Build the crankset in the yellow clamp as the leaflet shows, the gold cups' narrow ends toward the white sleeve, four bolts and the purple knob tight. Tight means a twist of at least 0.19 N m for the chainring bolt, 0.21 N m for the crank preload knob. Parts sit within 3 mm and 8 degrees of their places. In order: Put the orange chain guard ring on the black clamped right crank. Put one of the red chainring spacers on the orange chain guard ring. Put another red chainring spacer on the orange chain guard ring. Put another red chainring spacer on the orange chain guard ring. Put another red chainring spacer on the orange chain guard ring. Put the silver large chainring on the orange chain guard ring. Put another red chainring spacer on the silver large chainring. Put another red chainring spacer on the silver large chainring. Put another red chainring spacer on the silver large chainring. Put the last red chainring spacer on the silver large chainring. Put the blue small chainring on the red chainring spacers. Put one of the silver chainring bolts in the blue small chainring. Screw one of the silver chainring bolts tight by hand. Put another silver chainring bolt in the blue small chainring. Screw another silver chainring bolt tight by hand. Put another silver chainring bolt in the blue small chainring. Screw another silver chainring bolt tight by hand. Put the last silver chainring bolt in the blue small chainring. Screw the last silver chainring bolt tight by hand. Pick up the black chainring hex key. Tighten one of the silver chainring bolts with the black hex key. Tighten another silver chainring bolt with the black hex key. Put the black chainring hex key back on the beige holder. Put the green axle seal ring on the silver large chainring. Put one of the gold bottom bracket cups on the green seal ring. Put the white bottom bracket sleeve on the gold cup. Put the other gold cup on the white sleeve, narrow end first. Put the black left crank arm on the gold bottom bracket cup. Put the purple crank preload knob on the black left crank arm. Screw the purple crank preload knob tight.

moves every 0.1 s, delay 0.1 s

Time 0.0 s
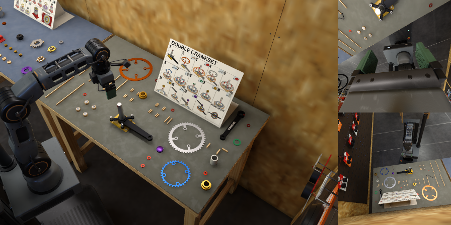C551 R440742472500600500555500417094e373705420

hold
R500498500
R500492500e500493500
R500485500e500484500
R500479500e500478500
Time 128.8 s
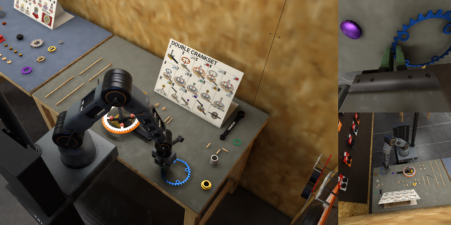C551 R497819430500600500582500442011e461694429

R480458521
R471461531
R465467538499501499500
R462473541
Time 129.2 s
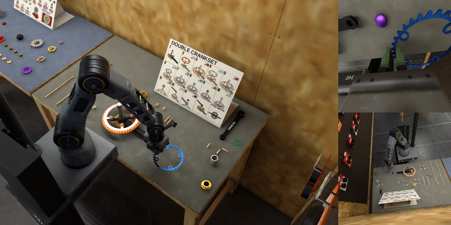C551 R488802440501600500582499442011e444682433

R460477543
R460478544
R460478545500501500500
R459479544
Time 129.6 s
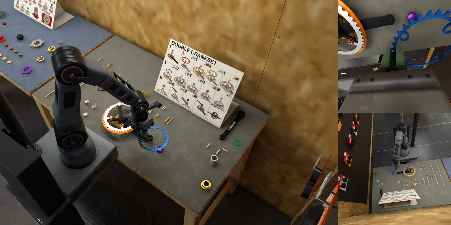C551 R470791460503600498581497441011e421675435

R459479544
R460479544501500500500
R460479545500501500500
R460480545500501500500
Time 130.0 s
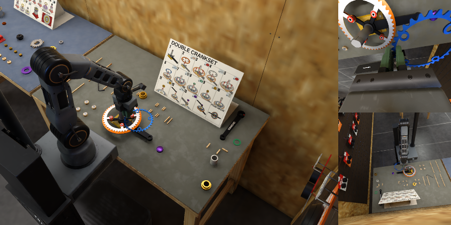C551 R452782478504600498580496440011e411674432

R460485545
R462494543500500500500
R467507536500501500500
R474521529
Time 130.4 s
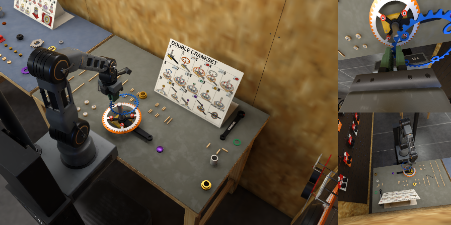C551 R437779495505600497580494440010e411674436

R482537521
R489549515
R494552508
R498546503
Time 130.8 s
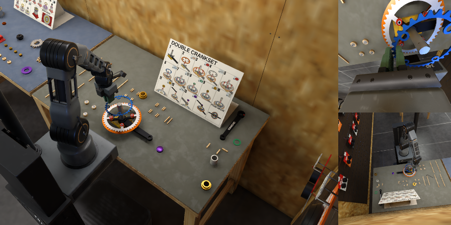C551 R431795501505600497579494439011e414677449

R500534501
R500523500
R500511500
hold
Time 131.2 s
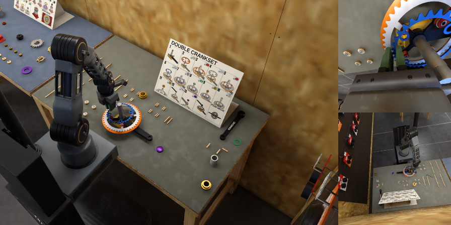C551 R431808501504600497579495439010e418682463

R500500500
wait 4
R501501500
R502503499
R503505499500499500500
R503505498
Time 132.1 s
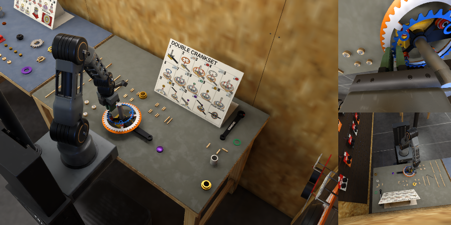C551 R431809501504600497579495439011e418683464

R502504499
R500504499
R500504500
R500503500
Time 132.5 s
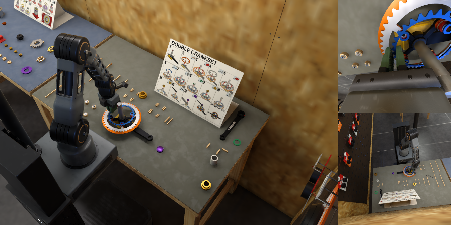C551 R432811501504600497580495440011e419684466

R500502500500500501500
R500501500501500502500
R500500500502500502500
R500500500502500502500
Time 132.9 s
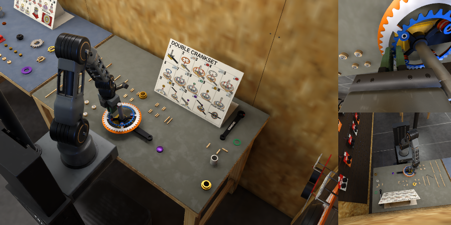C551 R432811501503600498580497440011e420684466

R500501500
hold
R500500500
R500500500499500499500
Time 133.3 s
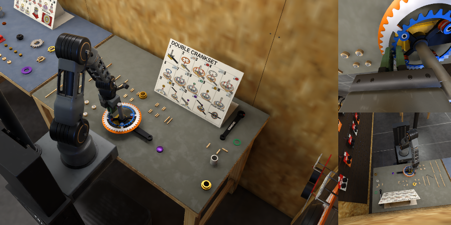C551 R432811501501600499580498440011e420684466

hold
R500500500500500500500
hold
hold
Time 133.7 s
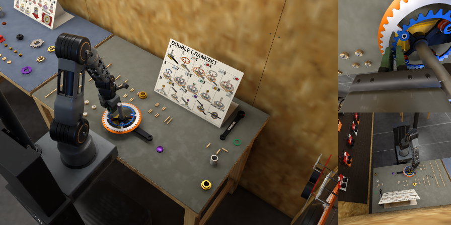C551 R432811501502600499580498440011e420684466

R500500500500500500510
R500501500499500499500
hold
hold
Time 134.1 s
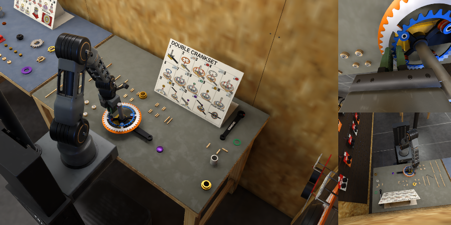C551 R432812501502600498580497440017e420684467

hold
hold
R499493501
R496487503
R487486509501500500500
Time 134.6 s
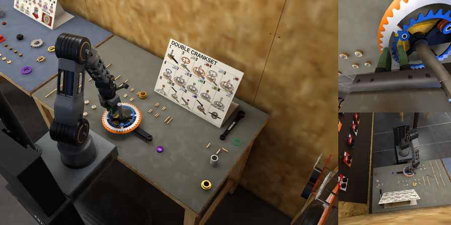C551 R432810501503600498580497440021e419683465

R477490516501500501500
R466493524
R459497529501501502500
R459503529
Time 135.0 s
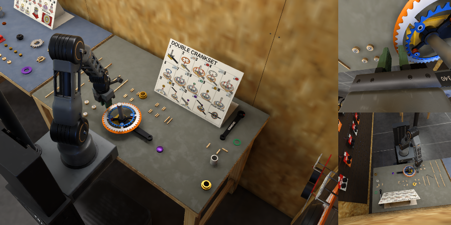C551 R421806509502600499580498440021e412683466

R465509525
R476516517501500501500
R486521510
R495521505
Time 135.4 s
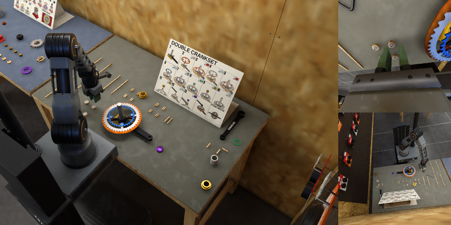C551 R408811518501600500579499439021e407688474

R499516502500500501500
R500509500
hold
R500500500
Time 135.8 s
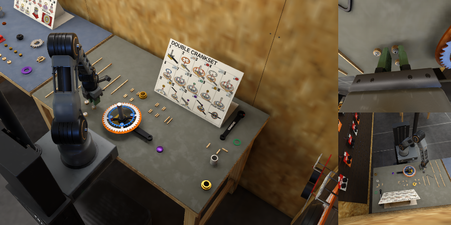C551 R407816518500600500579500439021e407691478

hold
hold
R500501500500500500493
R500503500
R500505500
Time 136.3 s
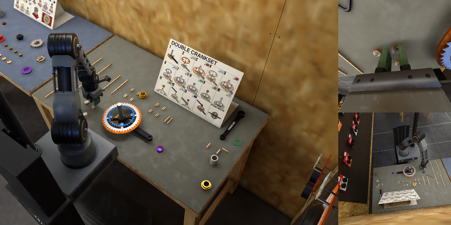C551 R407817518500600500579500439019e407691478

R500506500
R500506500
R500506500
R500505500
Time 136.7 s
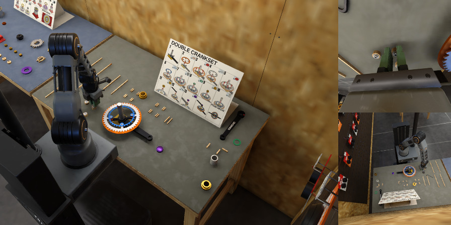C551 R407819519500600500579500439014e407693480

R500505500
R500505500
R500505500
R500504500
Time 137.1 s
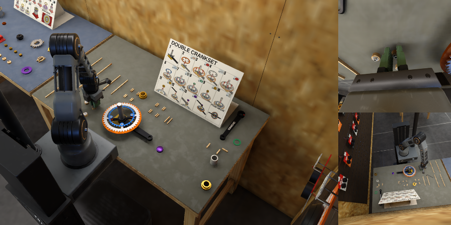C551 R407822519500600500579500439014e407694482

R500504500
R500500500
hold
hold
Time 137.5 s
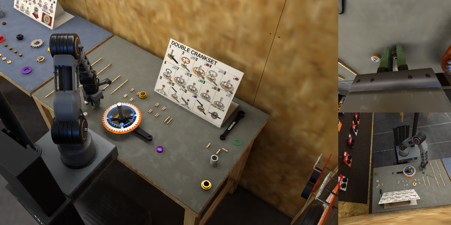C551 R407822519500600500579500439013e407694482

hold
hold
hold
R500500500500500500486
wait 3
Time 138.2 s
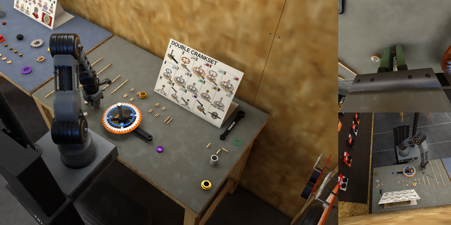C551 R407822519500600500579500439008e407694482

hold
hold
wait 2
R500490500
R501478499
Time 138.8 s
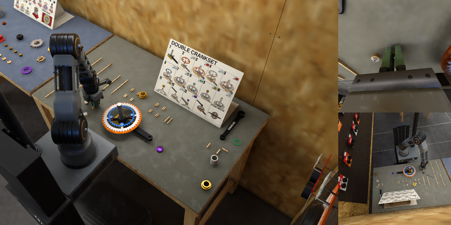C551 R407820519500600500579500439007e407694481

R507464496500499500500
R516456493500498500500
R529455488500497500500
R541458483500496500500
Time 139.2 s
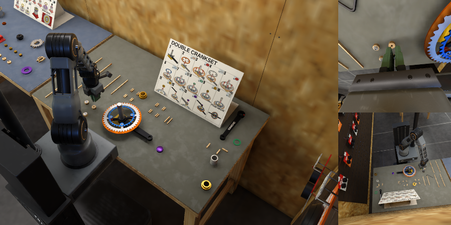C551 R413803516500600501581501442007e410683467

R549463479499495500500
R554468478499495499500
R556473477499494499500
R556477477500494499500
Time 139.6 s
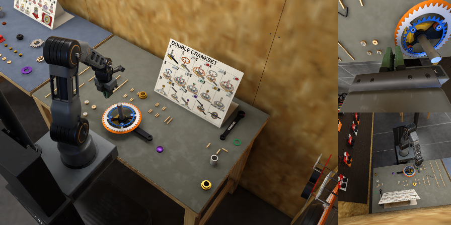C551 R432791509499600501585501447007e415678454

R554485478500494499500
R550495480499495499500
R540510485499496499500
R529523489500497499500
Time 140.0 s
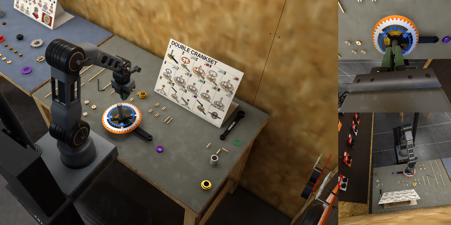C551 R455787499499600501589501454007e421677448

R516536494500498499500
R507541498
R503536500
R501524500
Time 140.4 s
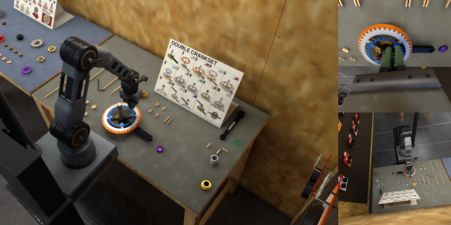C551 R459802498500600500590500456007e429682458

R500511499
R500504500
hold
R500500500
